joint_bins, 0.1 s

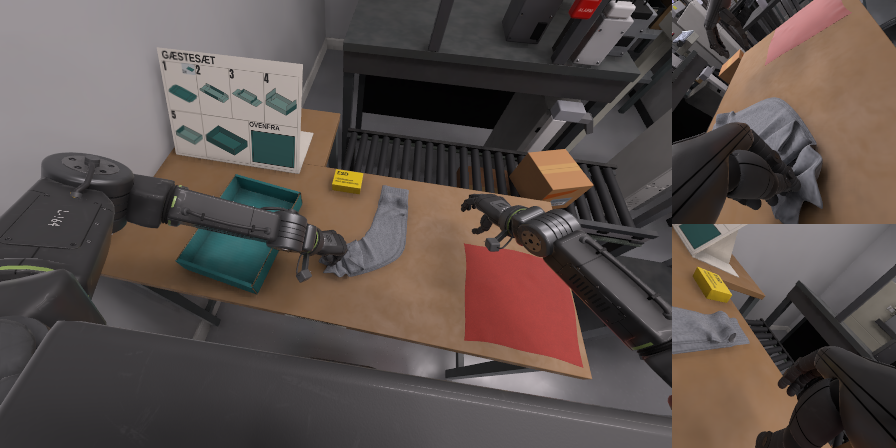R joints 16 54 -35 101 42 -35 14, 528 -267 893, 19 7 -98, 91 36 20, 47, tips 13 10 104, 18 69 105, 3 69 106, -11 69 102, -23 71 92. L joints 66 39 -114 108 36 -32 36, 393 59 831, -4 6 -100, -49 87 7, 0, tips 11 -41 104, 17 -35 103, 2 -42 106, -11 -38 102, -23 -40 92. Torso joints 818. Base. Head 8 59. Camera 121 9 1473, 51 8 -86, 14 -99 0

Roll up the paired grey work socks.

128 128 128 128 128 128 128 148 128 128 128 128 128 128 128 128 128 128 128 128 128 128 128 133 122 127 127 138 120 126 0 128 128 128 128 128 128 128 128 128 128 128 128 128 128 128 128 128 128 128 128 128
